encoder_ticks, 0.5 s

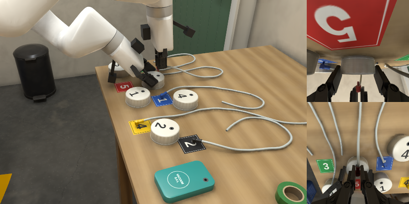R joints 30 56 -15 48 11 74 28, 717 -59 85, 6 -1 -100, -16 -99 0, 10. L joints 63 51 -30 93 60 0 153, 684 -51 35, 67 -22 -71, 31 95 0, 73. Camera 355 -819 503, 34 75 -57, 92 -40 2
2387,2684,1875,2596,2174,2889,2365,10,2759,2625,1710,3108,2730,2047,3787,73

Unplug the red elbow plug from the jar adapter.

2398,2433,1849,2962,2149,2776,2298,0,2733,2675,1685,3029,2710,2095,3815,62
